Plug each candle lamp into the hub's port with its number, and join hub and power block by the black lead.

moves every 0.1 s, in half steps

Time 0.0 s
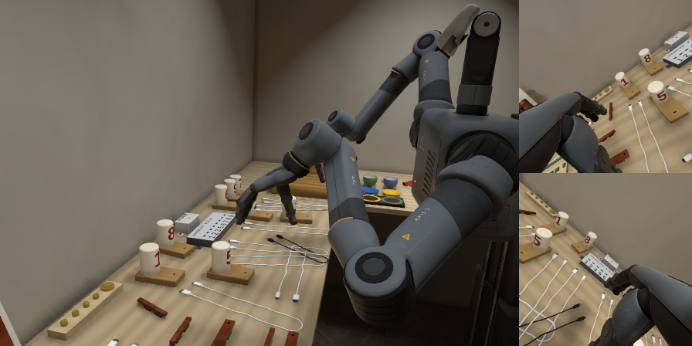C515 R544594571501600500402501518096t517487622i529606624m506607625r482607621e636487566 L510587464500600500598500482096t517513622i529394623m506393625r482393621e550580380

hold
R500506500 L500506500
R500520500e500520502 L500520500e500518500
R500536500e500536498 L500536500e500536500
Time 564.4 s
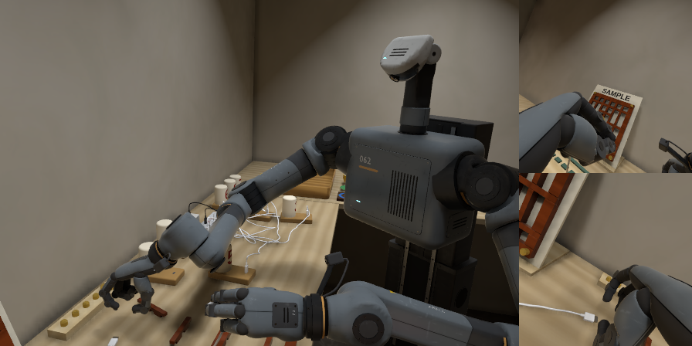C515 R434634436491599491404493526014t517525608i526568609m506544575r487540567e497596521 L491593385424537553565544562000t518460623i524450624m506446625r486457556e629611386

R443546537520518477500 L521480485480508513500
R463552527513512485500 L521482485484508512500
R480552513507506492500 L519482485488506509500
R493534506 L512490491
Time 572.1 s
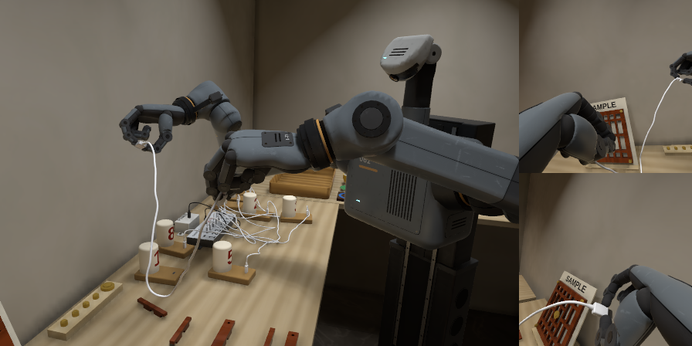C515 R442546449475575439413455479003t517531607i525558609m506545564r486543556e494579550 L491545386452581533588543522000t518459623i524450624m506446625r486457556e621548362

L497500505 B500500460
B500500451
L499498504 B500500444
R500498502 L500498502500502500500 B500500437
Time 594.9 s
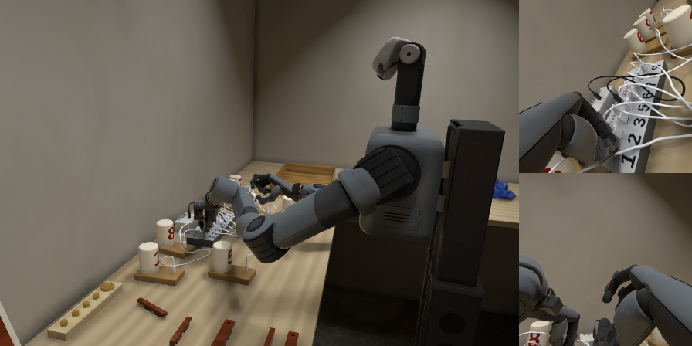C515 R501608573412547492458431559011t517527608i526566609m506544574r487540566e639618581 L459639568488599511557516420000t517461623i524451624m506447625r486458556e510598458

L502512498
hold
L500510498
hold
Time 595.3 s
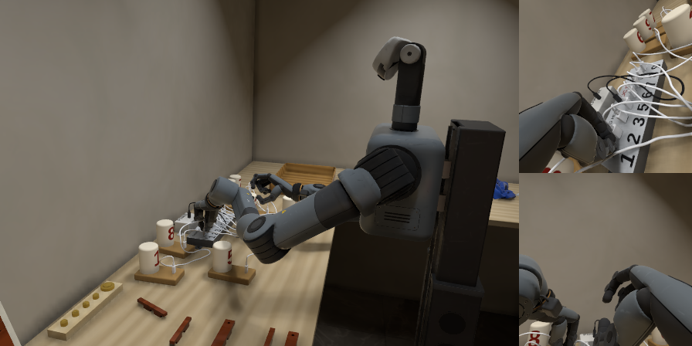C515 R501608573412547492458431558011t517527608i526566609m506544574r487540566e639618581 L459639568487599511557516420000t517461623i524451624m506447625r486458556e511598458

Lt504469484i499516493m500518490
L499516496t505467483i499517492
L497524495t505467482m500519489e499500496
L497528495t505466482
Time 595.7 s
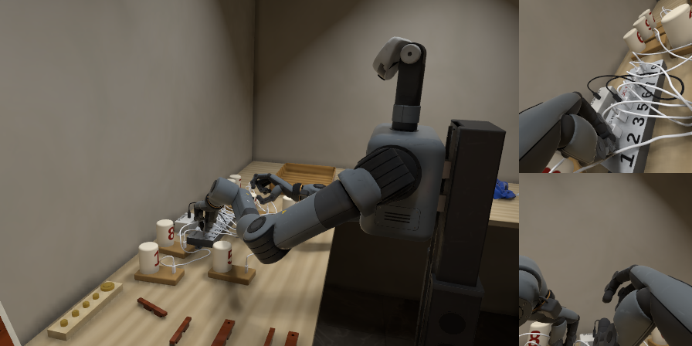C515 R502608572412547492458431558011t517527608i526566609m506544574r487540566e639618581 L459639568487599511557517419000t517460623i524451624m506447625r486458556e510598458

L496532493
hold
hold
hold
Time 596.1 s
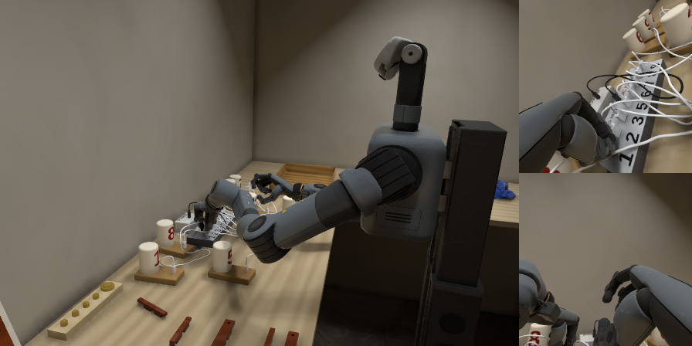C515 R502608572412546492458430558011t517527608i526566609m506544574r487540566e639618581 L459640568487598512557517419000t517460623i524451624m506447625r486458556e510598458

L494536493t506459475i498522488m500523486
L494542491t507457473i498523487m500524485
L493548489t507457472
L491552488
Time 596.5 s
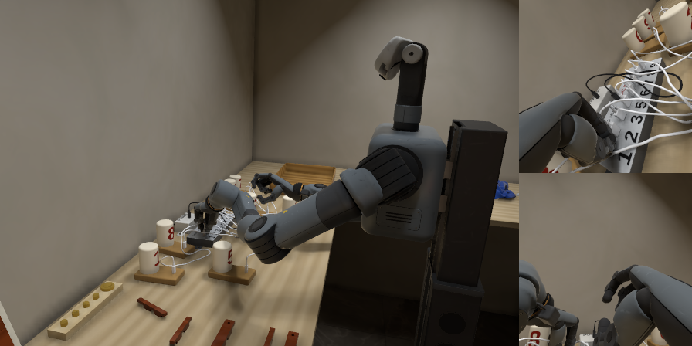C515 R502608572412546492458430558011t517527608i526566609m506544574r487540566e639618581 L459641568486598512556518419000t517459623i524452624m506446625r486458556e511599458

hold
hold
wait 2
L490544492
L490540494
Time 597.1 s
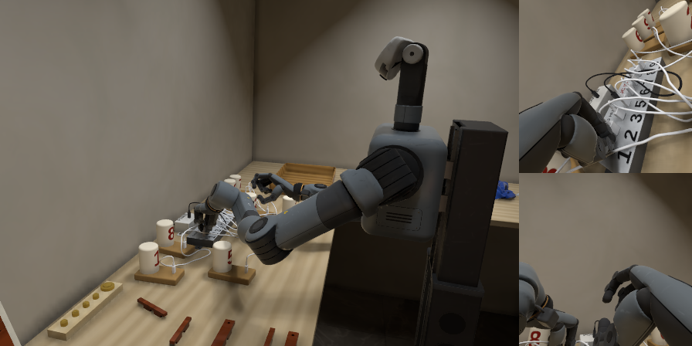C515 R502608572412546492458430558011t517527608i526566609m506544574r487540566e639618581 L459641568486598512556518419000t517459622i524451624m506446625r486458556e511599458

L495518497
L500498500t507459474
L500496500t505470484i499514493m500517490r500500502
L500496500t501493496i500496499m500502496r500502506
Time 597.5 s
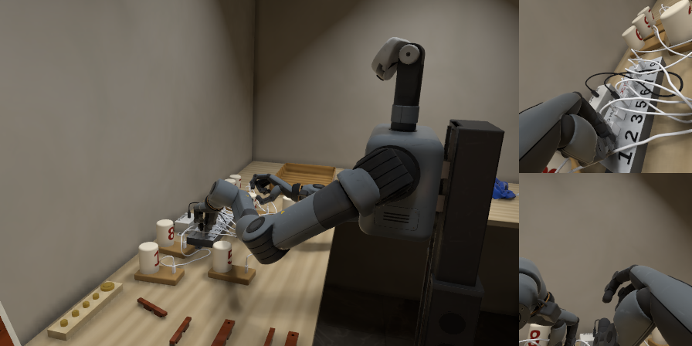C515 R501609573412547492458431559011t517527608i526566609m506544574r487540566e639618581 L459641568488599510557515419000t517459622i524451624m506446625r486458557e510598458

Lt500510501i501486501m500491499r500501506
L500496500t499513501i501485501m500490499r500501506
Li501485501m500491500r500501507
Lt500506501i501486502m500496501r500501505
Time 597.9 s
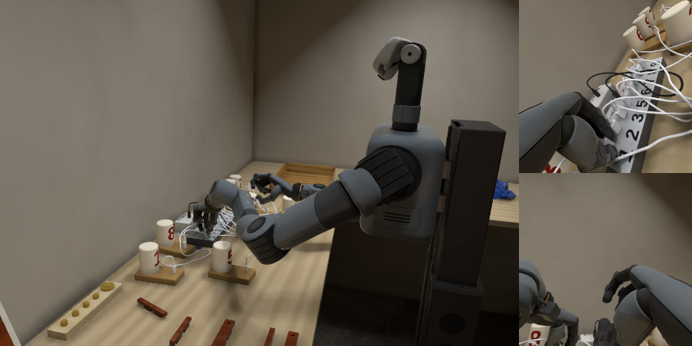C515 R501608572412547492458430558011t517527608i526566609m506544574r487540566e639618581 L459640567488599510558516420014t517470623i524443623m506435624r487460565e510598458

L501502506500502500500i501486502m500500501r500500502
Li501486502
R501502504 L501502506i501486502m500501500
L499502506t500499500i501486503
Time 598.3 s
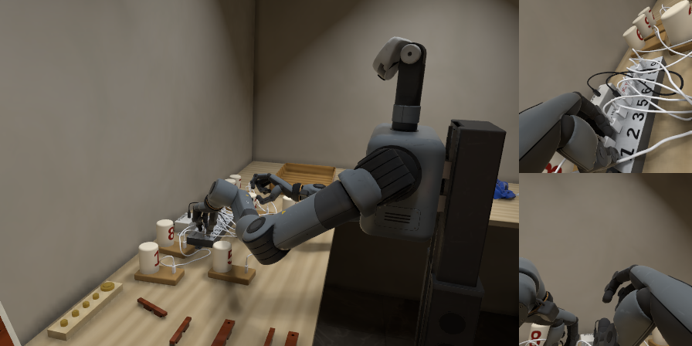C515 R501608572412547492458431558011t517527608i526566609m506544574r487540566e639618581 L459640566488599511557516419018t517472624i525439623m506435625r487460567e510598457

L499502504i501486503
L501500504i501486503
L501488506
L501470506i501487502
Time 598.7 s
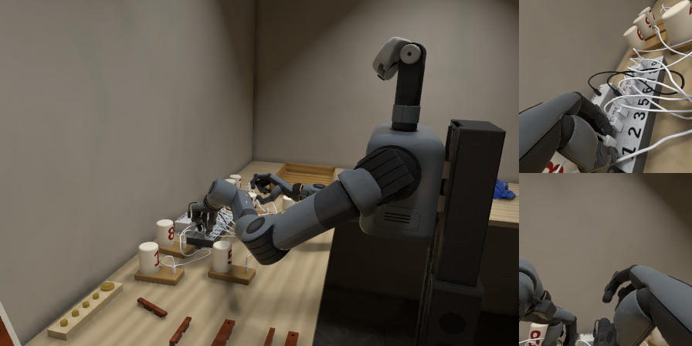C515 R501608572412547492458431558011t517527608i526566609m506544574r487540566e639618581 L458639566488599511557516419020t517471624i525433625m506435625r487460567e510598457

R498500500 L501446506500500500500i501490502
R500500500 L500434502i500502500
L502452498i499510499
R499500496 L499482496i499510499
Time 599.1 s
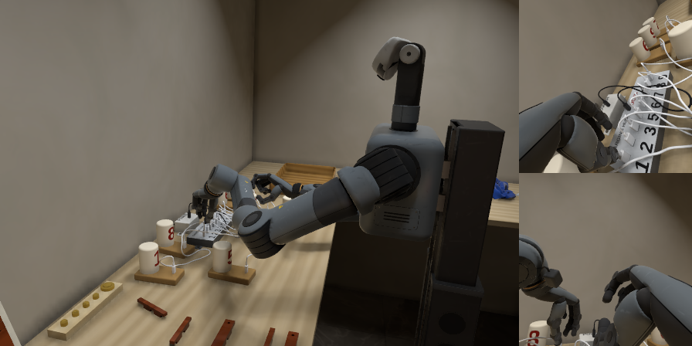C515 R501608573412547492458431559011t517527608i526566609m506544574r487540566e639618581 L459628567488599511557516419022t517471624i526429626m506435625r487460567e507594457

Li499507499
hold
hold
hold
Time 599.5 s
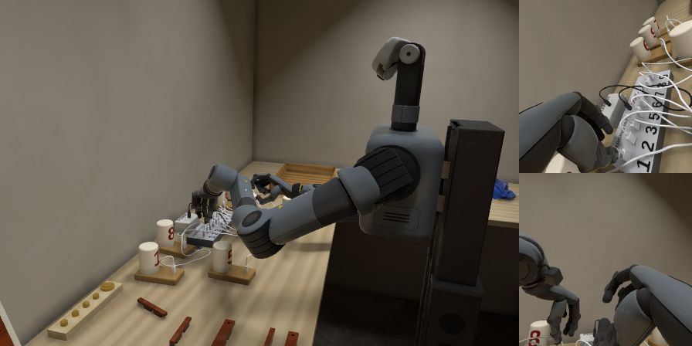C515 R501608572412547492458431559011t517527608i526566609m506544574r487540566e639618580 L459628567488599510557516419019t517471624i525435625m506435625r487460567e507594457

L502500500
R502500502 L502500502
hold
hold
hold
